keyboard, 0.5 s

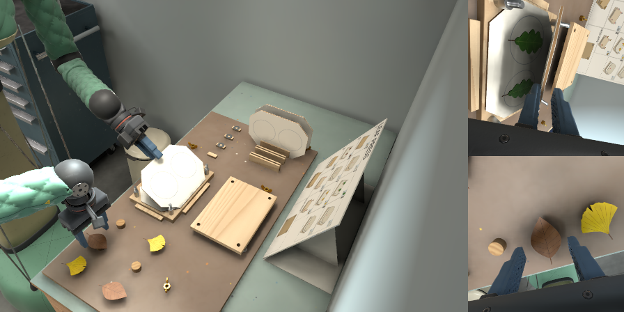R -337 825 564, 0 100 0, -57 0 -82, 57. L -205 766 799, 71 58 -41, 50 -82 -29, 16. Base. Camera 888, 2 69 73, 100 -3 0

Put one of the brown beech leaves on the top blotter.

R> f24 s1 L> a16 f55 w8
